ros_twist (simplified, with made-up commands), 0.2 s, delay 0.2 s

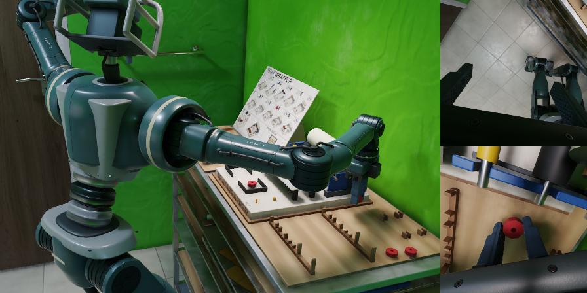R 451 -520 60, 0 0 -100, 100 1 0, 26. L 357 412 328, 0 0 -100, 0 -100 0, 110. Base. Camera -633 -933 640, 71 60 -37, 66 -75 3

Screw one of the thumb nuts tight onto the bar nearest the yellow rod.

right_twist: {linear: {x: -0.066, y: 0.144, z: 0.144}, angular: {x: -0.02, y: 0.02, z: 0.49}}
right_gripper: {position: 0.015}
left_twist: {linear: {x: 0.000, y: 0.000, z: 0.000}, angular: {x: 0.00, y: 0.00, z: 0.00}}
left_gripper: {position: 0.110}
cmd_vel: {linear: {x: 0.000, y: 0.000}, angular: {z: 0.00}}
